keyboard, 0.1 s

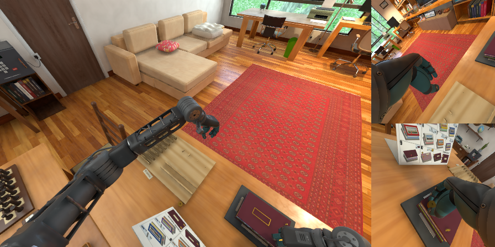R 393 745 15, 1 100 -1, -98 1 21, 16, tips 14 31 124, 25 61 125, 6 62 124, -10 42 56. L 108 539 401, -3 100 -1, -90 -3 -43, 20, tips 15 -29 125, 24 -64 126, 6 -65 125, -10 -41 66. Base. Camera 819, 0 75 66, 100 0 0

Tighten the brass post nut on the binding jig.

R> d1 e10 x15
